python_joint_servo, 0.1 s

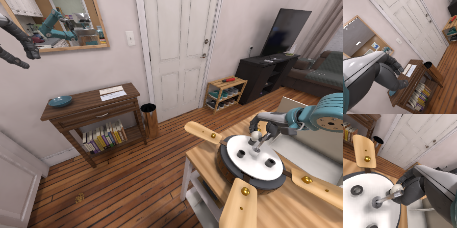R joints 96 82 -84 125 67 -63 42, 477 -344 191, 0 0 -100, 99 10 0, 28, tips 14 26 124, 21 69 125, 4 68 125. L joints 142 75 -90 109 80 -79 36, 507 388 466, 34 1 -94, -94 -5 -34, 26, tips 15 -26 124, 21 -68 125, 5 -68 125. Torso joints 258. Base. Head 0 39. Camera 174 0 544, 78 0 -63, 0 -100 0
right.servo_j([1.669, 1.437, -1.460, 2.175, 1.171, -1.099, 0.727])
right.gripper.move(0.028)
right.move_thumb(0.014, 0.026, 0.124)
right.move_index(0.021, 0.069, 0.125)
right.move_middle(0.004, 0.068, 0.125)
left.servo_j([2.474, 1.314, -1.568, 1.896, 1.393, -1.378, 0.636])
left.gripper.move(0.026)
left.move_thumb(0.015, -0.026, 0.124)
left.move_index(0.021, -0.068, 0.125)
left.move_middle(0.005, -0.068, 0.125)
torso.move(0.258)
base.move(0.000, 0.000, 0.000)
head.move(0.000, 0.681)

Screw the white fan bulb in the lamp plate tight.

right.servo_j([1.670, 1.436, -1.458, 2.171, 1.176, -1.099, 0.720])
right.gripper.move(0.013)
right.move_thumb(0.015, 0.032, 0.123)
right.move_index(0.021, 0.065, 0.124)
right.move_middle(0.004, 0.066, 0.124)
left.move_middle(0.005, -0.067, 0.125)
head.move(-0.001, 0.682)
